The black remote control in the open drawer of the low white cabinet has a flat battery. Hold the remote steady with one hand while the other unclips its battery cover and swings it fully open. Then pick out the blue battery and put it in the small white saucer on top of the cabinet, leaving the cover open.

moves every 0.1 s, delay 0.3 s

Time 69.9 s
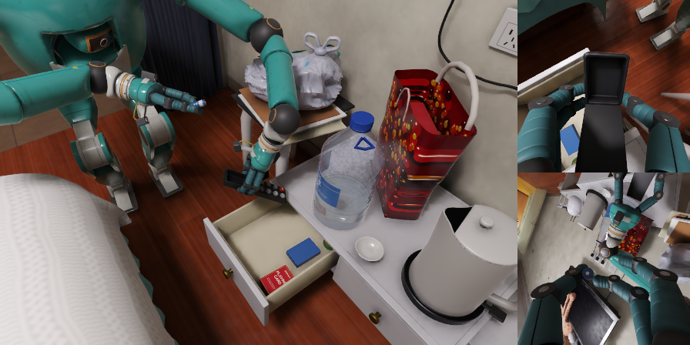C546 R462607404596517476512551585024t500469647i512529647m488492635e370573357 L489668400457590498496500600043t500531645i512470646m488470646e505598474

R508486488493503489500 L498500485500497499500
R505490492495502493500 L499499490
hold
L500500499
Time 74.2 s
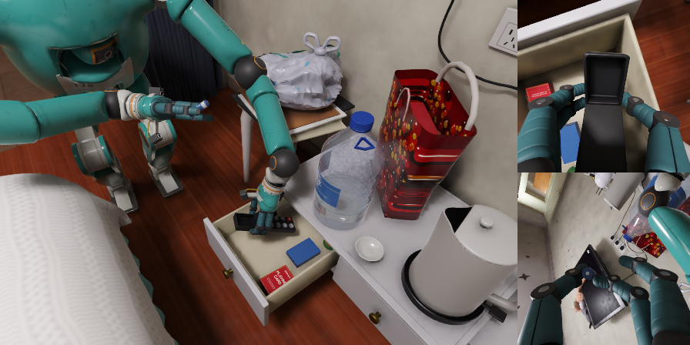C546 R467604395594488468532561573024t500469647i512529647m488492635e374580357 L497697388468594492477500597043t500531645i512470646m488470646e493617459

L513523509502500488500
L512521509502500488500
L511520509503500488500
L510516507502500491500
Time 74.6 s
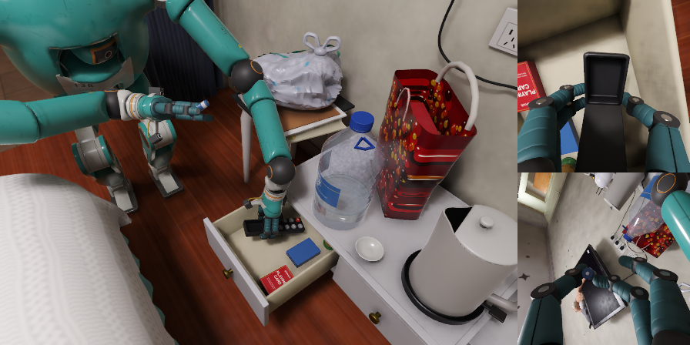C546 R467604395594488468532561573024t500469647i512529647m488492635e374580357 L503708391483598495476501597043t500531645i512470646m488470646e491619458

L507511504501500494500
L505508503501500496500
L504507502501500497500
L505506502501500497500
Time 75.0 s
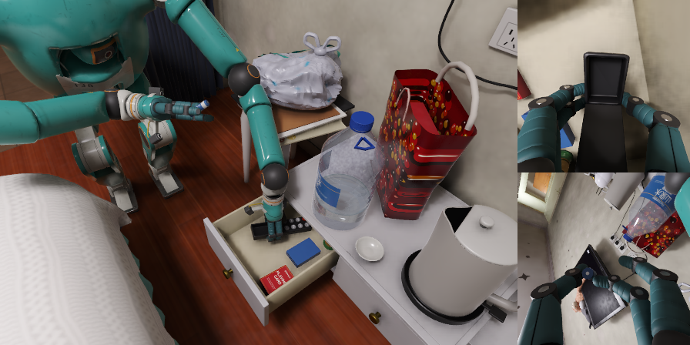C546 R467604395594488468532561573024t500469647i512529647m488492635e374580357 L508716395498600498476501597043t500531645i512470646m488470646e488621458

L504505502
L502503501500500499500
hold
hold
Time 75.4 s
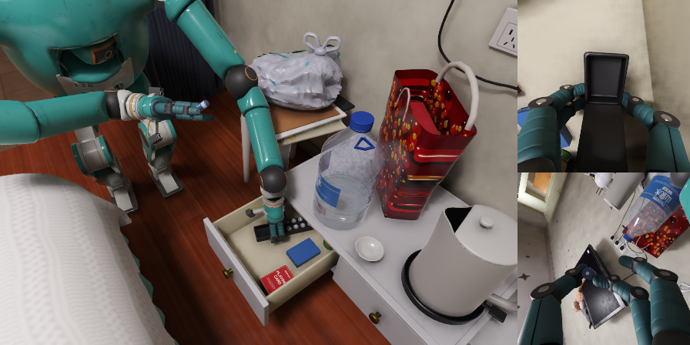C546 R467604395594488468532561573024t500469647i512529647m488492635e374580357 L510719396502600500476501597043t500530645i512470646m488470646e487622456

Lt500474492i500521494m500520495
L500502500t500491498i500507499m500507499
L500501500t500501500i500499500m500499500
Lt500502500i500498500m500498500
Lt500502500i500497500m500497500
L500500500t500503500i500496500m500496500
Lt500507500i500493500m500494500
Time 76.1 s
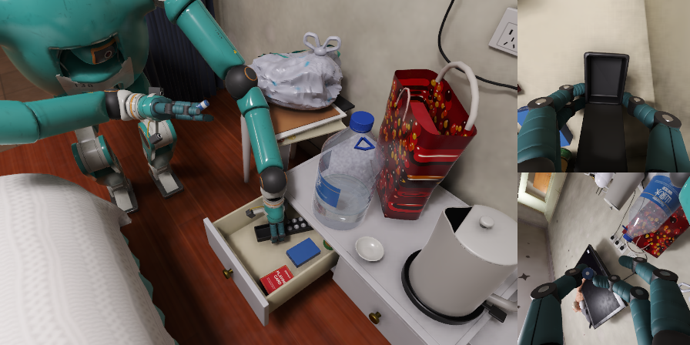C546 R467604395594488468532561573024t500469647i512529647m488492635e374580357 L510719395503600500476501597047t500533645i512468647m488468647e486622456

L499498500i500493500
L498491500t500504500i500496500
L497483499i500499500
L496476498e514491511
L495471496499500501500
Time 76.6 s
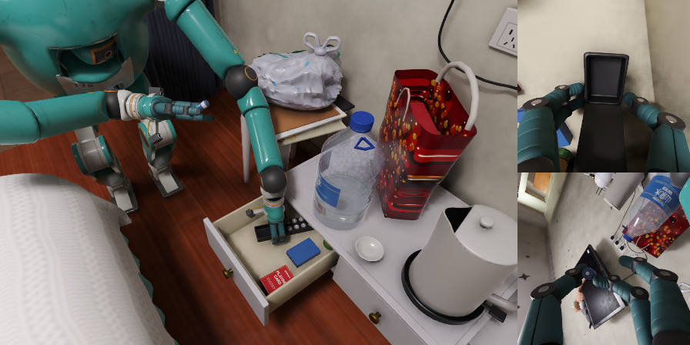C546 R467604395594488468532561573024t500469647i512529647m488492635e374580357 L510718395503600500476501597059t500539645i512463646m488463647e487622456

L494466495498500503500
L493462495497500505500
L493458494497500506500
L493458494497500507500
